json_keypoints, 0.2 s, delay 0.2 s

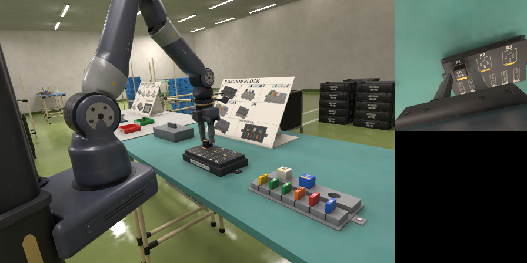R 428 -121 922, 1 0 -100, -40 -92 0, 42. Base. Camera -303 -529 1173, 83 50 -25, 50 -86 -9
{"arm": {"points": [427.2, -121.3, 1042.4, 441.1, -92.7, 922.5, 415.9, -149.8, 922.2]}, "base": [0.0, 0.0, 0.000]}

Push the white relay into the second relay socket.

{"arm": {"points": [412.4, -156.6, 1061.2, 426.2, -128.0, 941.3, 401.1, -185.1, 941.0]}, "base": [0.1, 0.0, 0.000]}
